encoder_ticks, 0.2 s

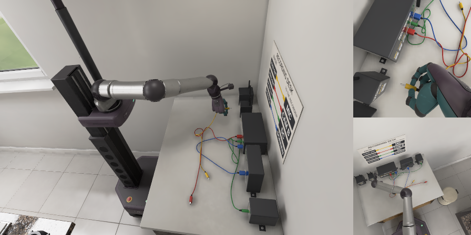R joints 16 81 63 68 95 -60 -23, 707 157 87, 36 55 -75, -4 -79 -61, 0, tips 17 35 106, 20 55 108, 6 45 63, -10 43 55, -22 42 50. Torso joints 808. Base. Camera 694 -759 911, -24 70 -68, 97 16 -18
2233,2973,2760,2819,3130,1366,1786,0,17,35,106,20,55,108,6,45,63,-10,43,55,-22,42,50,808,0,0,2048

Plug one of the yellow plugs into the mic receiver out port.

2178,3050,2770,2716,3135,1413,1722,0,20,52,96,22,40,98,6,45,63,-11,44,55,-21,41,50,808,0,0,2048
